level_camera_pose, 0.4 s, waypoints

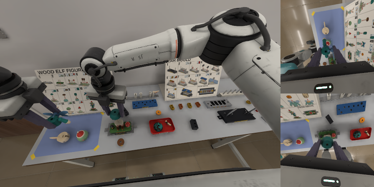R -116 387 225, 0 100 0, 99 0 -14, 55. L -346 350 175, 0 100 0, -12 0 99, 48. Base. Head -5 48. Camera 1316, 0 74 67, 100 0 0
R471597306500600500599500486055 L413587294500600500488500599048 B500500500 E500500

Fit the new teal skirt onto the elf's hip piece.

R471607306500600500599500486045 L413587294500600500488500599008
